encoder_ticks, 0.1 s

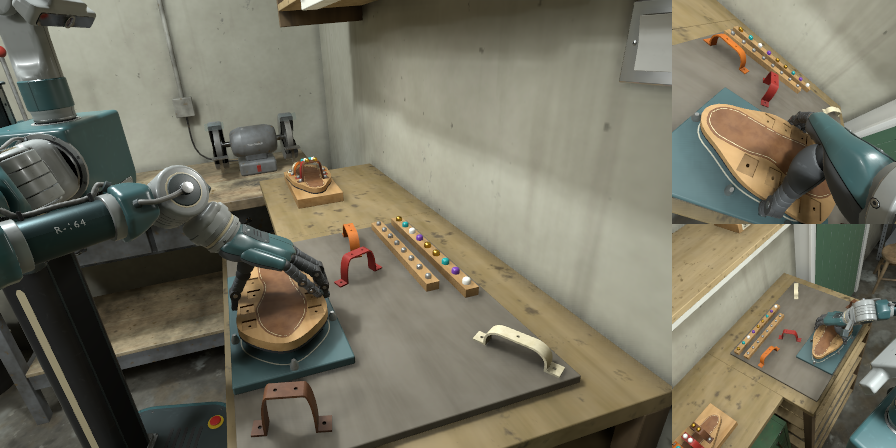R joints 106 83 -108 132 62 -58 47, 453 -241 54, 4 1 -100, 98 19 4, 96, tips 15 -20 118, 21 113 119, 4 114 122, -12 116 115, -28 105 102. Torso joints 609. Base. Camera 559 -780 415, -1 91 -41, 100 -2 -8
3255,2997,822,3555,2759,1391,2580,96,15,-20,118,21,113,119,4,114,122,-12,116,115,-28,105,102,609,0,0,2048

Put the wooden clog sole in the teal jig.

3248,2996,819,3556,2749,1396,2585,96,11,2,123,20,95,124,5,98,124,-12,110,118,-28,107,101,610,0,0,2048
